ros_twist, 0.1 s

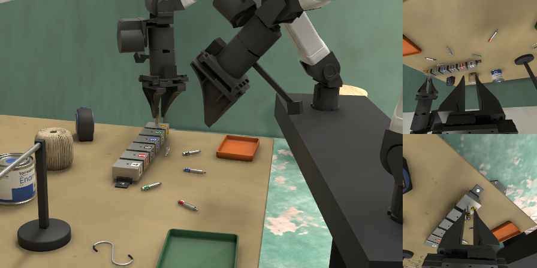R 469 -200 61, -7 15 -99, -92 -38 1, 18. L 359 97 143, 59 -22 -77, 36 93 0, 23. Camera 418 1121 461, -4 -95 -32, -100 2 4

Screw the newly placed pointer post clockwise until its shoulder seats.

right_twist: {linear: {x: -0.002, y: -0.001, z: 0.000}, angular: {x: 0.00, y: 0.00, z: -0.97}}
right_gripper: {position: 0.000}
left_twist: {linear: {x: 0.000, y: 0.000, z: 0.000}, angular: {x: 0.00, y: 0.00, z: 0.00}}
left_gripper: {position: 0.023}
